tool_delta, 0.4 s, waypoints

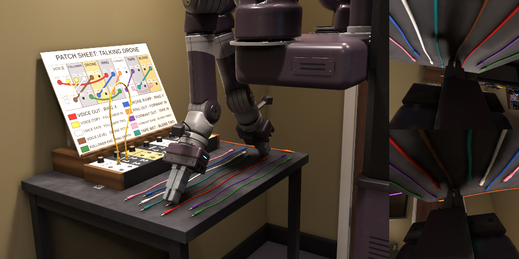R 200 391 1321, 37 79 49, -80 0 60, 6. L -64 391 962, -37 79 -50, 80 0 -60, 6. Base. Camera 409, -1 24 97, 100 3 0

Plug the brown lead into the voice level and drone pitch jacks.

R497502496499507501494 L494499495501506498494 B500500500
